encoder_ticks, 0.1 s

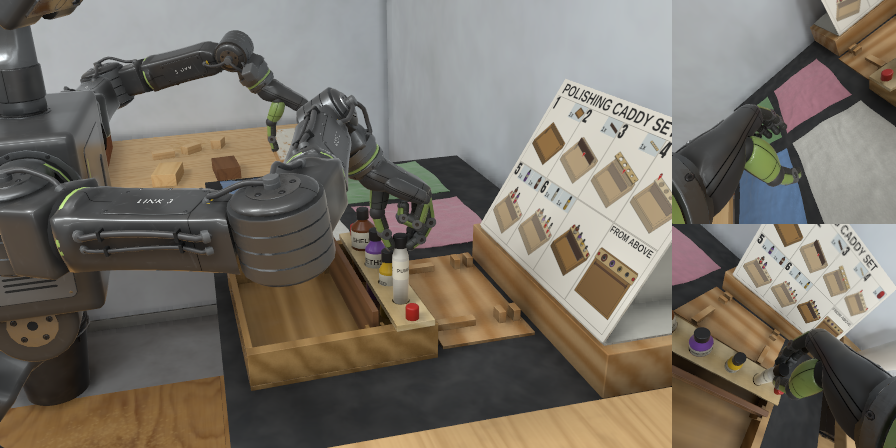R joints 95 35 -85 108 61 -84 72, 517 -91 171, 0 0 -100, 100 3 0, 13, tips 14 31 124, 24 61 125, 6 59 125, -10 43 56, -22 42 51. L joints 89 87 -75 114 -101 71 -152, 440 407 189, -1 0 -100, -100 0 1, 65, tips 15 -7 124, 21 -87 125, 4 -87 125, -13 -87 122, -28 -90 109. Torso joints 373. Base. Camera 244 -988 591, 18 91 -39, 98 -21 -5
3128,2446,1076,3277,2744,1094,2871,13,14,31,124,24,61,125,6,59,125,-10,43,56,-22,42,51,3066,3042,1198,3347,901,2852,323,65,15,-7,124,21,-87,125,4,-87,125,-13,-87,122,-28,-90,109,373,0,0,2048

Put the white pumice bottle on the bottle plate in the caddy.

3122,2448,1074,3279,2738,1097,2872,0,16,49,118,22,51,122,6,52,122,-11,42,56,-21,41,52,3066,3042,1198,3347,901,2852,323,65,15,-7,124,21,-87,125,4,-87,125,-13,-87,122,-28,-90,109,373,0,0,2048
